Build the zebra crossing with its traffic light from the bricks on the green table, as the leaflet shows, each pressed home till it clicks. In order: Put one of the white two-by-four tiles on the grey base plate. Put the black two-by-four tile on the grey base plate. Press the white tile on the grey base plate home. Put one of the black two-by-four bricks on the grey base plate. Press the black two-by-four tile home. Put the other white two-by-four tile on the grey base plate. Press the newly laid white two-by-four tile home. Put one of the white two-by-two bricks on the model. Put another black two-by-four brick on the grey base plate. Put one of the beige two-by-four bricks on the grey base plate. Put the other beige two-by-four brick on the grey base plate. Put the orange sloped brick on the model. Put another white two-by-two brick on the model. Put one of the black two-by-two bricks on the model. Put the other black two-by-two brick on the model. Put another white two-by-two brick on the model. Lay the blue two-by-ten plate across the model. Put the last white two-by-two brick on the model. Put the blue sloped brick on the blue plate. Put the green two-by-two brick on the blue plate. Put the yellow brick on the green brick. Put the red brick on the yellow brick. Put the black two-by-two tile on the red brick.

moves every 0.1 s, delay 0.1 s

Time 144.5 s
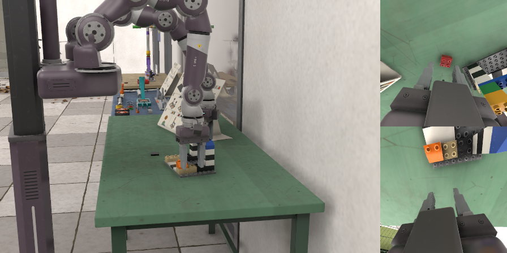C513 R503614584500600500593500536048e500488583 L515617666499600500466499406049e477499665

L498503500
hold
hold
L497507497
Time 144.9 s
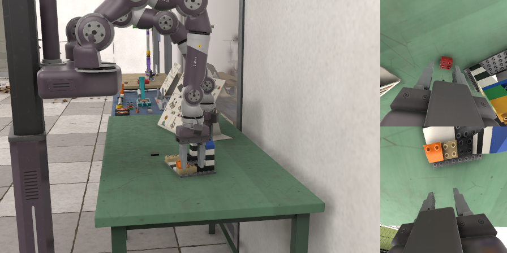C513 R503614584500600500593500536048e500488583 L515619666500600499463499407049e477502665

L496515494500499500500
L497518496
L498516499
L499509500
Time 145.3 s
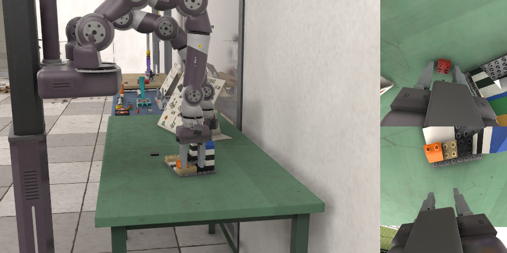C513 R503614584500600500593500536048e500488583 L514626664499600500464499407049e478507664

L500502500501500499460
L499499500501500500460
L498499500500500500460
L499499501500500500490
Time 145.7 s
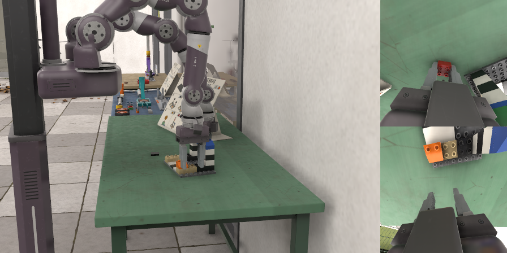C513 R503614584500600500593500536048e500488583 L514627664500600500464500407031e478509663

L499497501500500500490
L499488500500500500490
L499477500500498499500
L499462499500492500500
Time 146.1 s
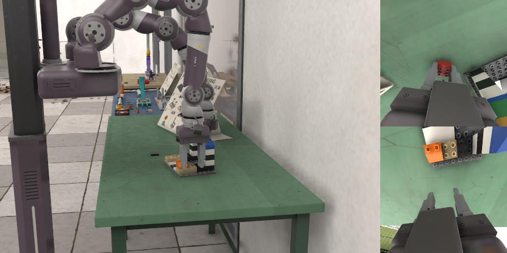C513 R503615584500600500593500536048e500488583 L514624664500600500465500406031e478507663

L499449498499485501500
L500442495499479501500
L501443489500475501500
L503454473500474501500
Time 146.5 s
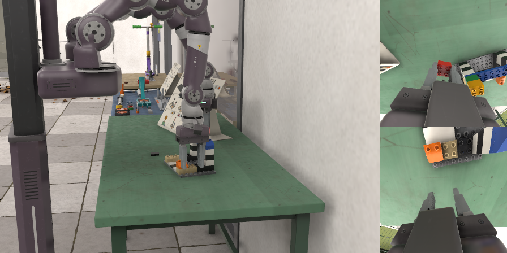C513 R503614584500600500593500536048e500488583 L514599661500600500495500400031e473484661

L500468460499475501500
L484481460499477500500
L469491467499480500500
L470501479499486500500
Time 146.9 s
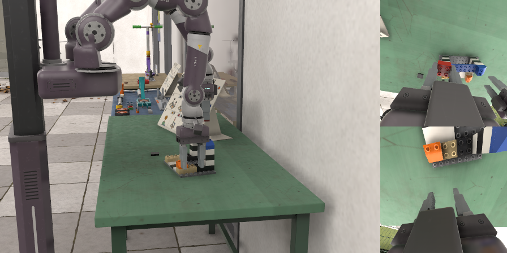C513 R503615584500600500593500536048e500488583 L509589645501600500529500404031e468475652

L480507490500493501500
L491506497500497501500
hold
L499500500
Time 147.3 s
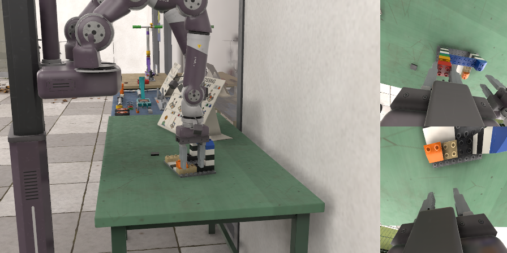C513 R503614584500600500593500536048e500488583 L504592643500600500536500407031e467475649

hold
hold
L498502500
L498505500
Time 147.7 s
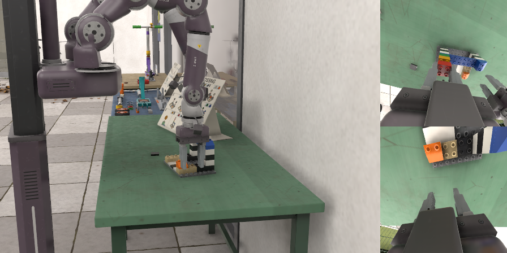C513 R503614584500600500593500536048e500488583 L504592642500600500535500406031e467475649

L499505501
L499504501
L499502501
hold
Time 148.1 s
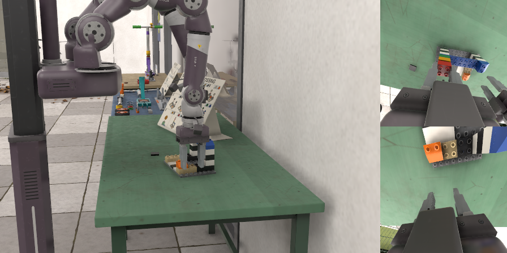C513 R503615584500600500593500536048e500488583 L504594643500600500535500406031e468477649

L499500501
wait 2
L499502501
L499505501
L499506501
L499507501
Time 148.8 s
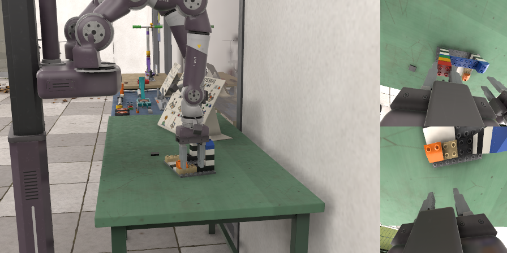C513 R502614584500600500593500536048e501488583 L504595643500600500535500406031e468477649

L499506501
L499506501
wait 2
L499503501
L499500501500500500518
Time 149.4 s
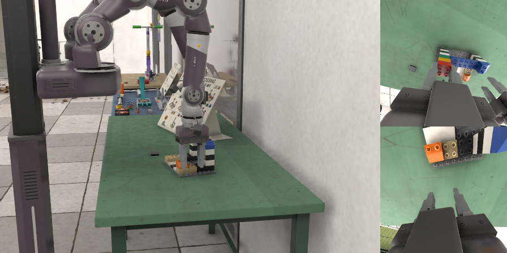C513 R503614584500600500593500536048e501488583 L504595643500600500535500406031e469478649

L499499501
hold
L498498500
L498497500
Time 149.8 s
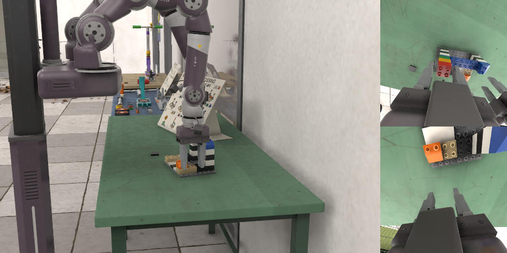C513 R503615584500600500593500536048e500488583 L504595643499600500535501407049e468478649

L499488500
L496479502
L482477511500502500500
L467480521500504500500
